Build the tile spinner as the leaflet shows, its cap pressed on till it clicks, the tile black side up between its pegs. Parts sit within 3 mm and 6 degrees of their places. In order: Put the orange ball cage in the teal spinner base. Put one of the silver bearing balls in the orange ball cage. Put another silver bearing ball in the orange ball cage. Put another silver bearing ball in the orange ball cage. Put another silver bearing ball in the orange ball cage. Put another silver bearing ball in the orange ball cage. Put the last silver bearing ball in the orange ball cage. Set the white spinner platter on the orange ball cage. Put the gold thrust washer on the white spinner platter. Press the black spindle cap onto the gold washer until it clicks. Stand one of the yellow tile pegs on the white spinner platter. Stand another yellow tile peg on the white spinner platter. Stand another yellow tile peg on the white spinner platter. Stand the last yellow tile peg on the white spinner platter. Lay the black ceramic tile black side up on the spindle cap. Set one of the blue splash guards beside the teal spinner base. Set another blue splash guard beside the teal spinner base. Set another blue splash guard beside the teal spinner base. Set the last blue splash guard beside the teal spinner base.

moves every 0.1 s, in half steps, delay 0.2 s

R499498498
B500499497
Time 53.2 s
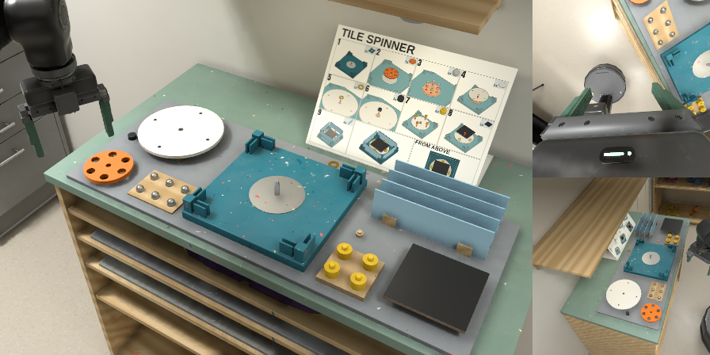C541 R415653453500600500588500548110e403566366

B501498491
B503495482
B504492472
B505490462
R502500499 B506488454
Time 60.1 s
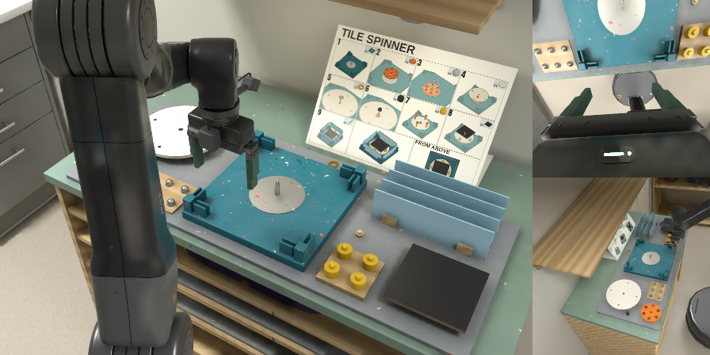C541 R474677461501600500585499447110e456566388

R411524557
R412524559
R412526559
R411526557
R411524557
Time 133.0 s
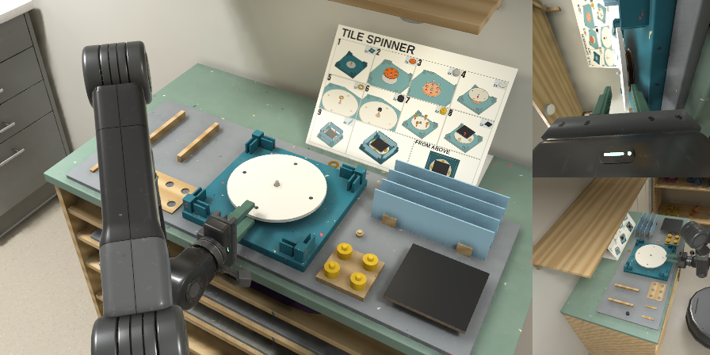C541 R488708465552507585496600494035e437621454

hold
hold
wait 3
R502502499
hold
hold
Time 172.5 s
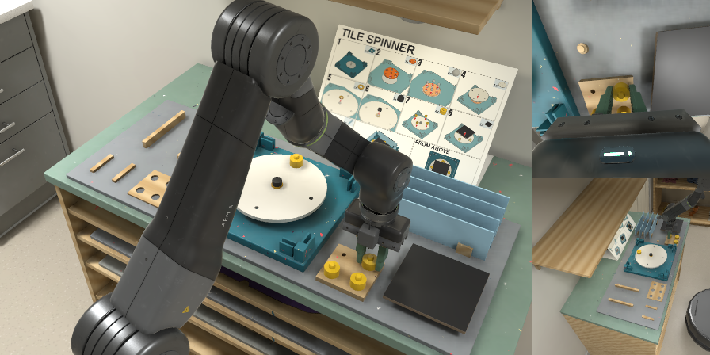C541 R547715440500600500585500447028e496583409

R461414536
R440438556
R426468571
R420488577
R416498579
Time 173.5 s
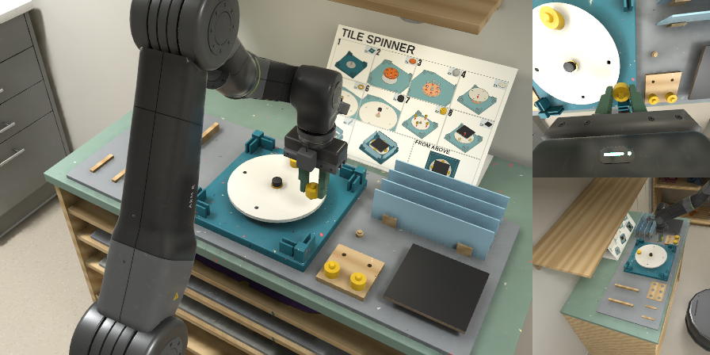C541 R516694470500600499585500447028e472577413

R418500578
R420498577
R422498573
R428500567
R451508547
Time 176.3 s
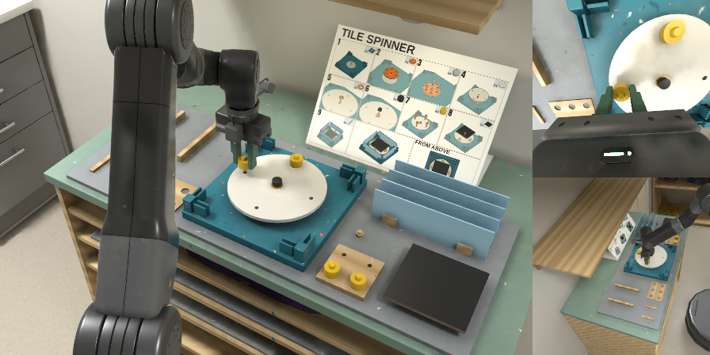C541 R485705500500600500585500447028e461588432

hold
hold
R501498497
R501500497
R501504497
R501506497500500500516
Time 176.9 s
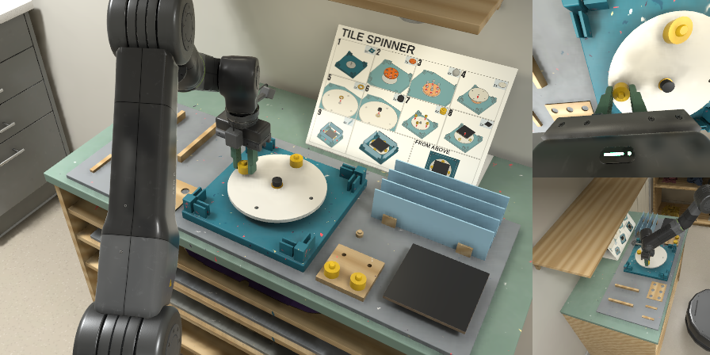C541 R485707500500600500585500447028e461589433

R501504497
hold
hold
hold
hold
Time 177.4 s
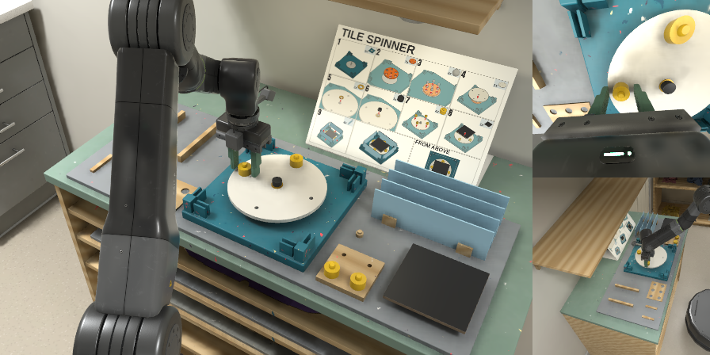C541 R485708500500600500585500447044e461589433

R501476497
R505456493
R526456464
R550470434
R564484414
R568494410
R569498407
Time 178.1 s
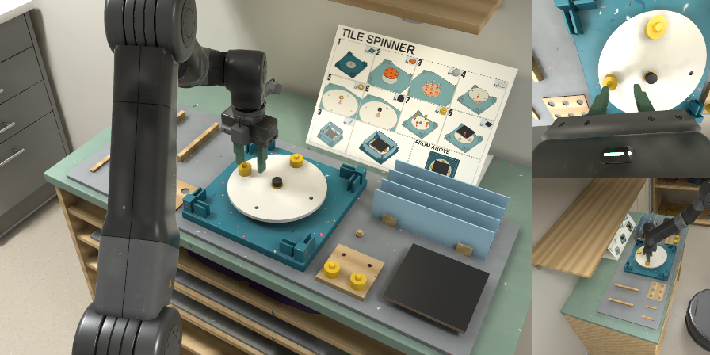C541 R492700491500600500585500447044e464582423

R569498407
R567498408
R568500410
R568500410
R568498410
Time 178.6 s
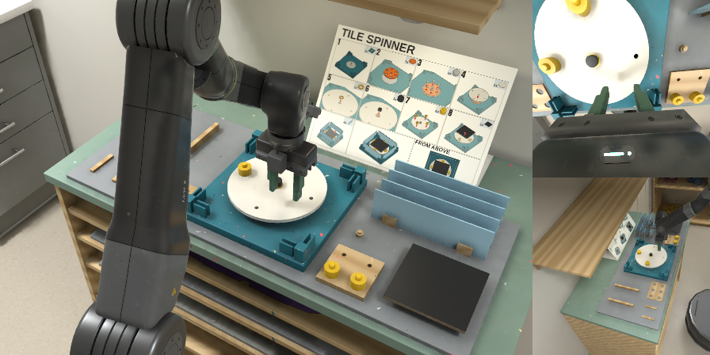C541 R511700467499600500585501447044e473576411

R567498408
R567500408
R568500410
R566504411
R555526424
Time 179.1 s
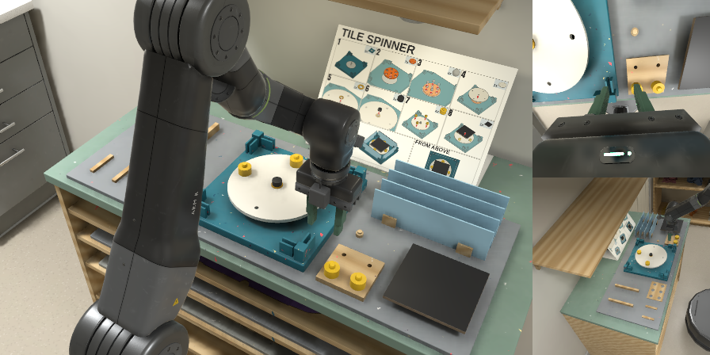C541 R529700442499600500585501447044e481574401

R543550443
R523552468
R507538489
R499520498
hold
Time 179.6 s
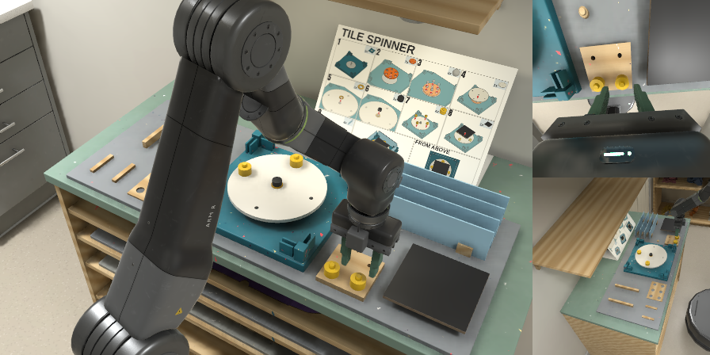C541 R540709428499600500585501447044e491577401

hold
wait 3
R496498500
hold
hold
hold
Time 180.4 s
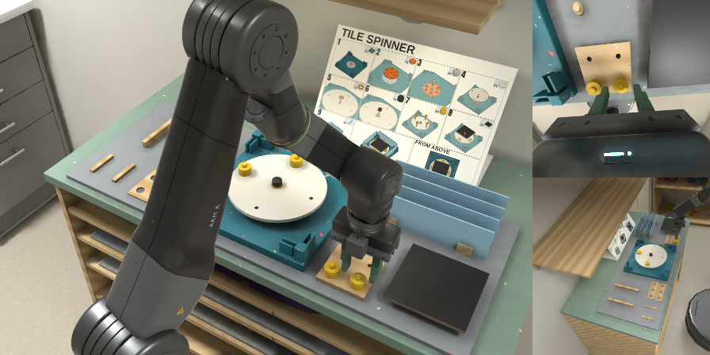C541 R540711428500600500585500447044e491578402

R498516501
R498530501
R498534501
R497526499
R497514499
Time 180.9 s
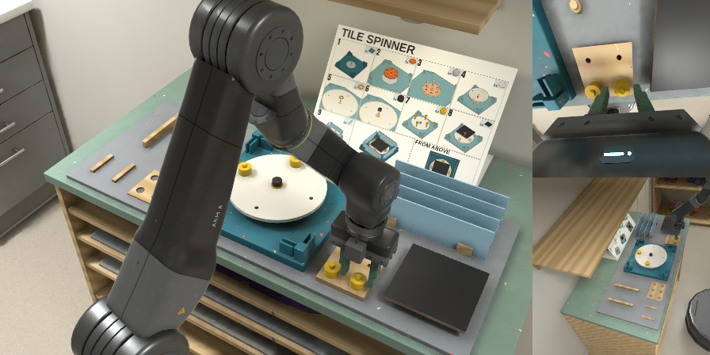C541 R540716428500600500585500447044e494580405

hold
R499500498
R499498498500500500460
R499498498500500500460
R497498499502500499460
hold
R497498499500500500460
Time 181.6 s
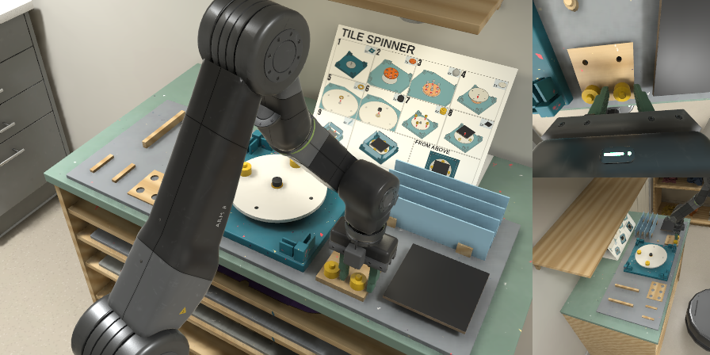C541 R540718428500600500585500447044e495581406

R497500499500500500490
R497500499500500500490
R497500499500500500490
hold
hold
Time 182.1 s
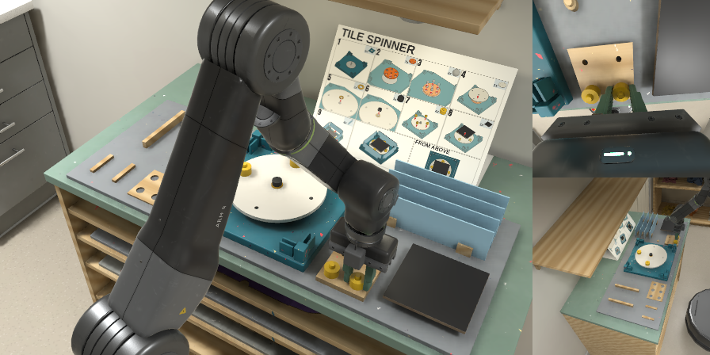C541 R540718428500600500585500447029e495581406

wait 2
R497480499
R497458499
R496428505
R494410513
R485412534
R476430558
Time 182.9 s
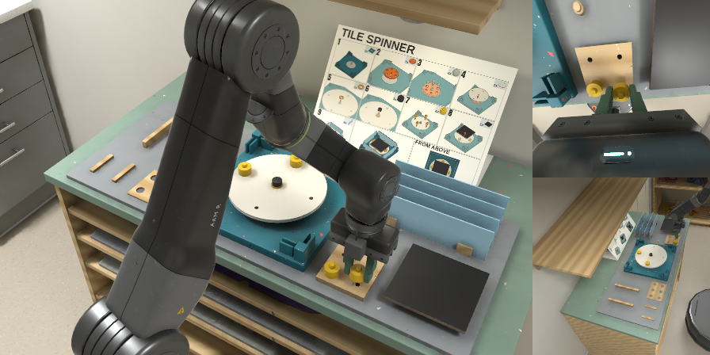C541 R540707429500600500585500447029e487575399

R468458581
R465482592
R463496596
R461498597
R460498595
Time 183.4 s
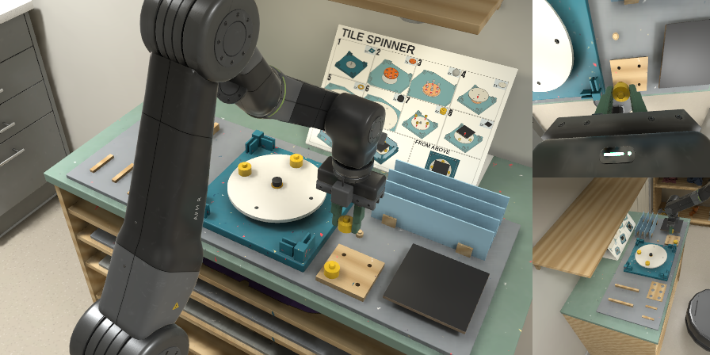C541 R533694448500600500585500447029e480575404

R462498594
R464500590
R468500581
R477506552
R489512525
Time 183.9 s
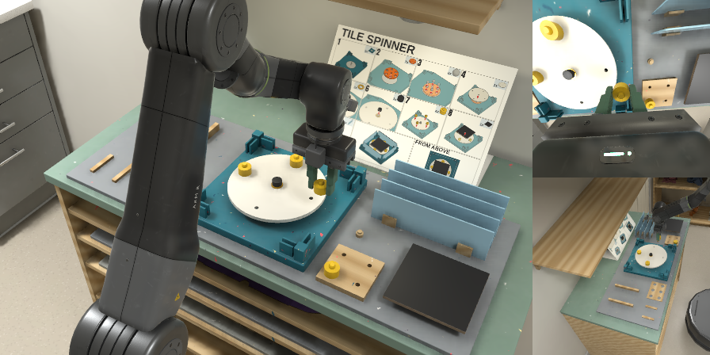C541 R523695473500600500585500447029e477580416

R497510506
R500504500
hold
hold
hold
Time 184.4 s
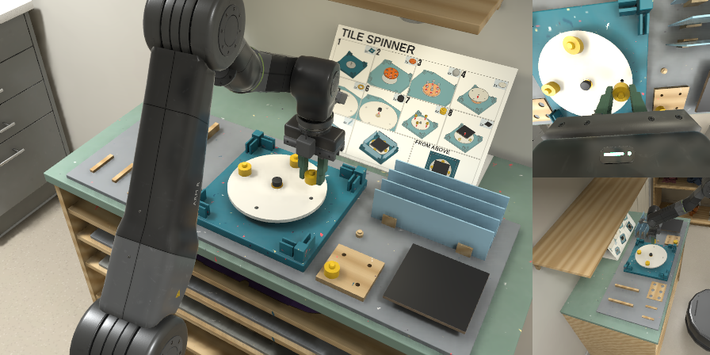C541 R521697478500600500585500447029e477582419

hold
hold
R501498497
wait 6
R498518497
R498534497
R498540497
R498534497
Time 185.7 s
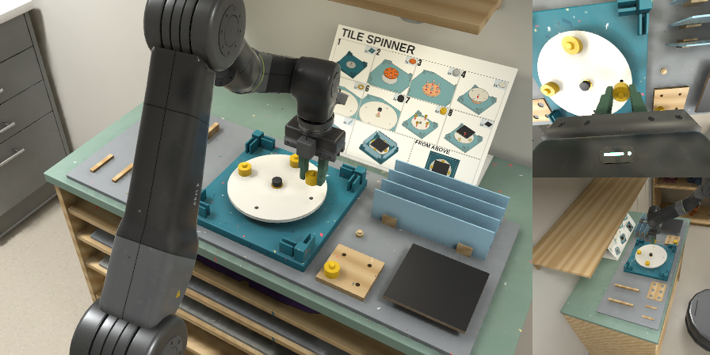C541 R521699478500600500585500447029e478583421

R498524497
R498516497
R498508497
R499502498
hold
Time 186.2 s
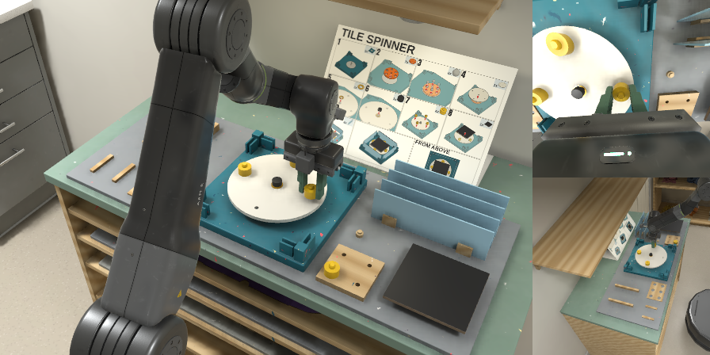C541 R521707478500600500585500447029e479585423

hold
R499504498
R499508498500500500515
hold
hold
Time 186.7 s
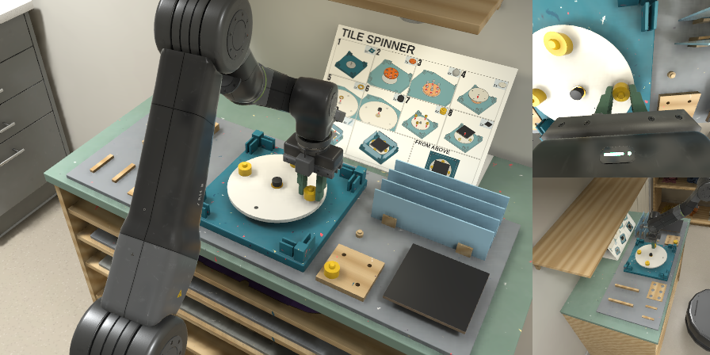C541 R521708478500600500585500447029e479586424

hold
hold
hold
hold
hold
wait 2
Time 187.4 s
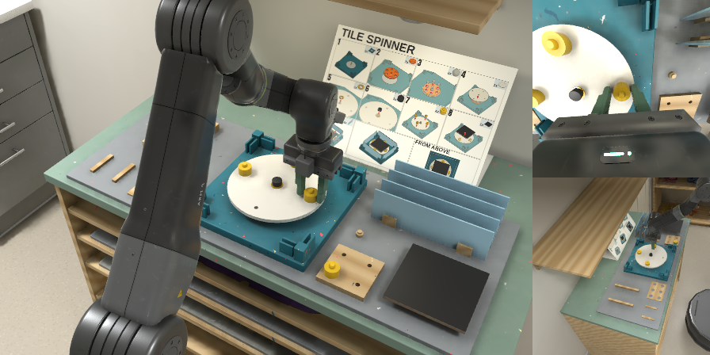C541 R521708478500600500585500447044e479586424

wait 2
R499482498
R500466493
R505458469
R510464438
R515478418
R516492405
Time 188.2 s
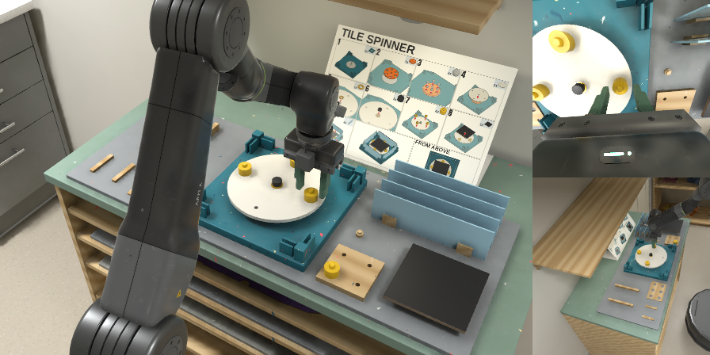C541 R521701474500600500585500447044e478581417

R517498402
R517500402
R517504402
R515510406
R512530426
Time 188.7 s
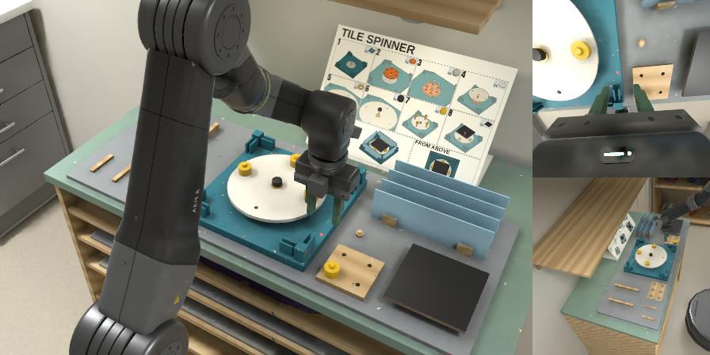C541 R526700449500600500585500447044e479574403

R508550449
R504548475
R499534491
hold
R497504499
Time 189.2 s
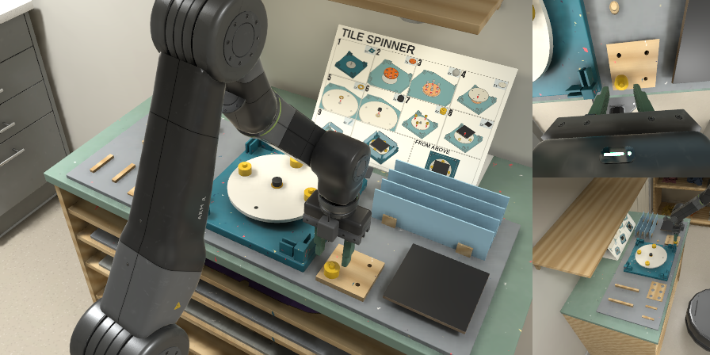C541 R529709435500600500585500447044e484576404

hold
hold
hold
R500514500
R500530500
R500534500
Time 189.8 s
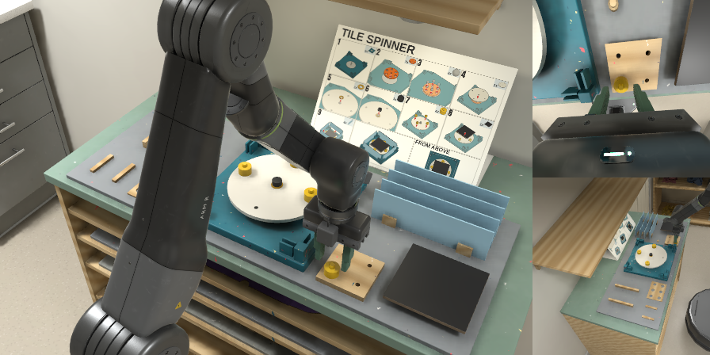C541 R529712435500600500585500447044e485577405

R497528499
R497516499
hold
hold
R499498498500500500460
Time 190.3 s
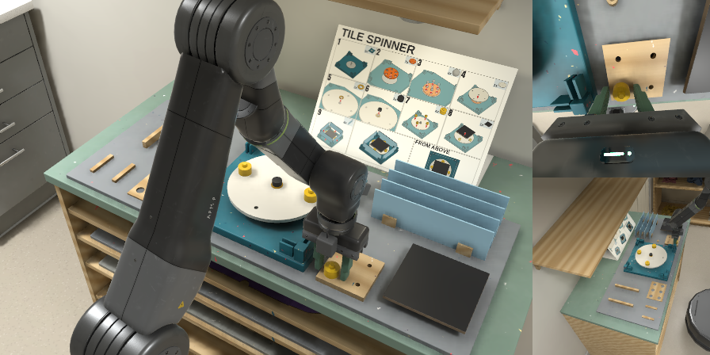C541 R529718435500600500585500447044e488580409

R499498498500500500460
R499498498500500500460
hold
hold
R497498499500500500471
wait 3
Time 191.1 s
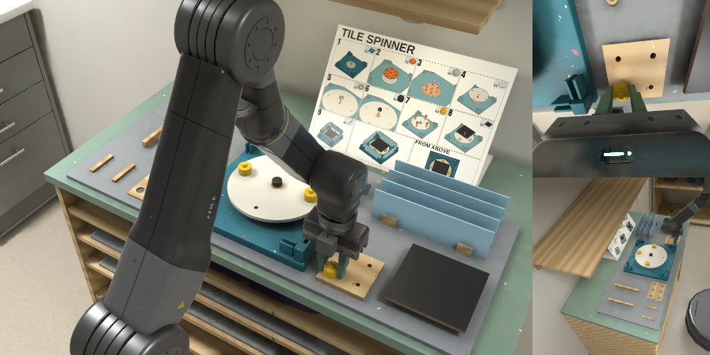C541 R528718435500600500585500447028e488580409

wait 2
R499482498
R499460498
R496430500
R490412506
R475414524
R457430541
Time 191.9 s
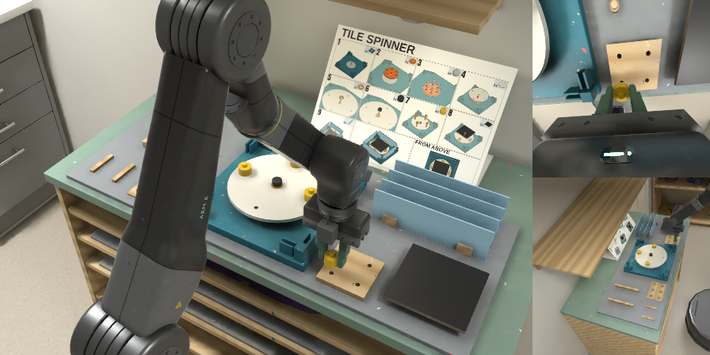C541 R528705436500600500585500447028e481574401

R443456556
R433478564
R429494569
R428498572
R428500572
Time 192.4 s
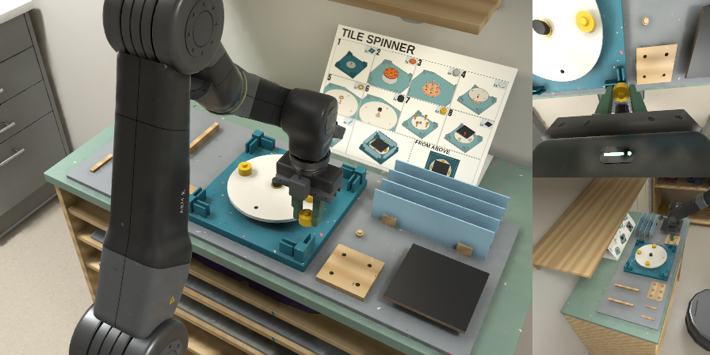C541 R513694451500600499585500447028e470571400

R429500569
R433500564
R440500556
R459508537
R481514518
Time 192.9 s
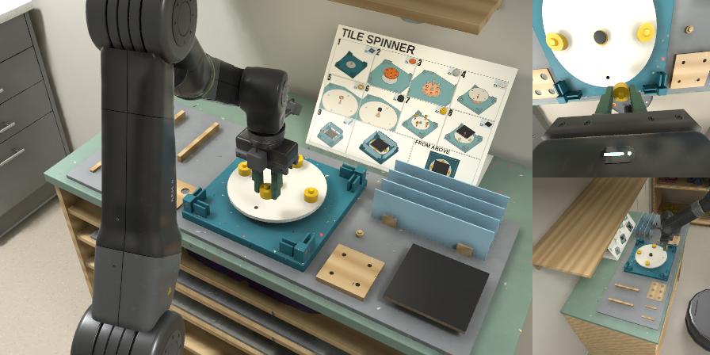C541 R495694469500600499585500447028e463573408

R494510506
hold
hold
hold
hold
hold
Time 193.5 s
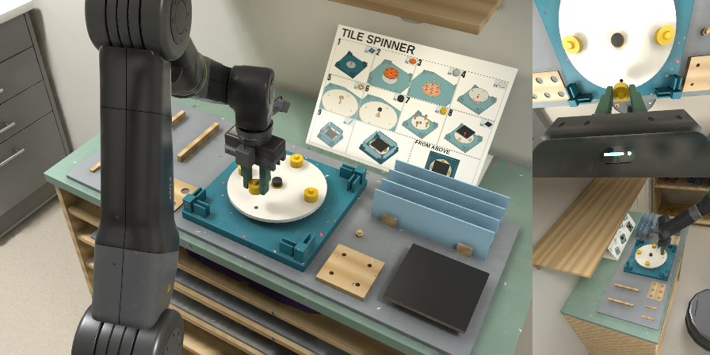C541 R492696472500600500585500447028e462574411

hold
R500518496
R500536496
R498540497
R498534497
R498526497
R501518497
hold
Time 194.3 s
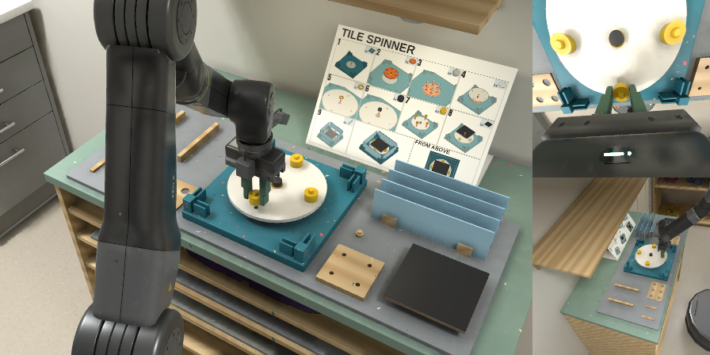C541 R492705471500600500585500447028e464578416

hold
R499498498
hold
hold
R499502498
R501508497500500500516
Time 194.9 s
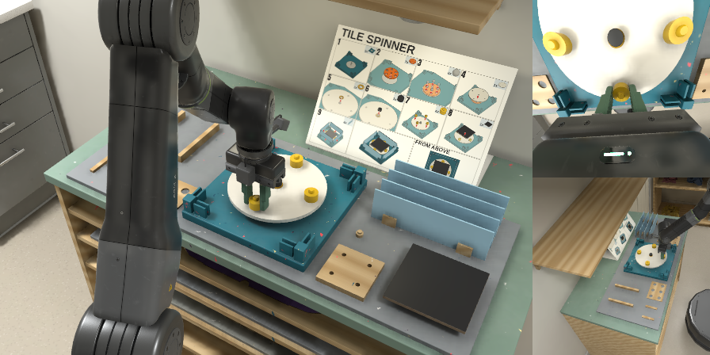C541 R492707471500600500585500447028e464578417

hold
hold
hold
hold
hold
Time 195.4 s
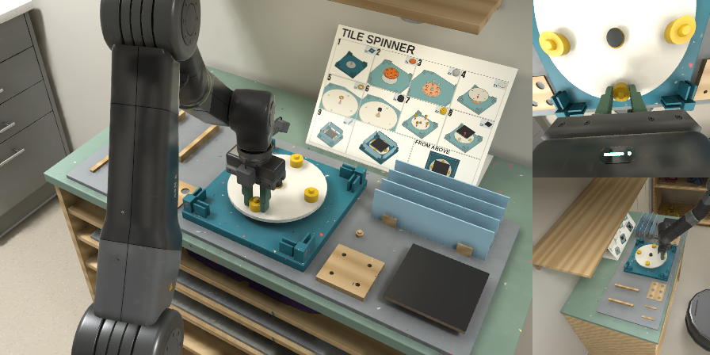C541 R492708471500600500585500447043e464579418

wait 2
R499480498
R499456498502500499500
R500430493504502500500
R503418485506506499500
R509432472515512498500
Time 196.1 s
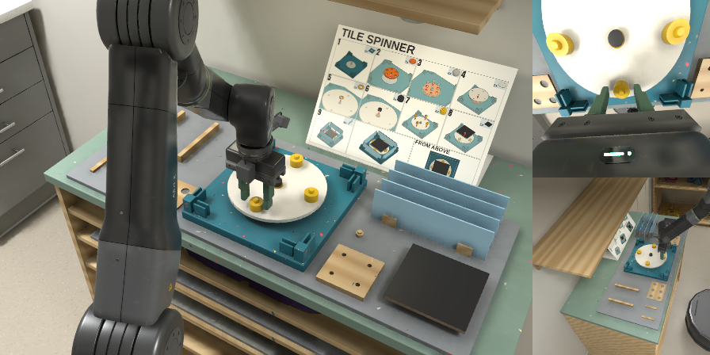C541 R492702471500600501585500447044e463575412

R514454457523518496516
R518470451528522496500
R515474450528522496500
R516474452528522496500
R518474451527522494500
